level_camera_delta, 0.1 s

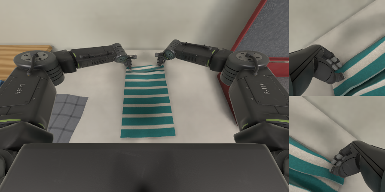R 102 508 546, -17 98 -8, -7 7 100, 8, tips 13 29 105, 18 48 106, 3 51 106, -11 51 102, -24 51 92. L -96 508 524, 18 98 -5, 7 -7 -100, 14, tips 13 -24 105, 18 -50 105, 3 -51 106, -10 -49 103, -23 -52 92. Base. Head 0 60. Camera 1285, 0 87 50, 100 0 0

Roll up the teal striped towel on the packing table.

R500500498511500501492t500506499i500493499m500494499r500495500l501495500 L500500497511500501489t500494500i500506500m500506500r500506500l500505500 B500500500 E500500
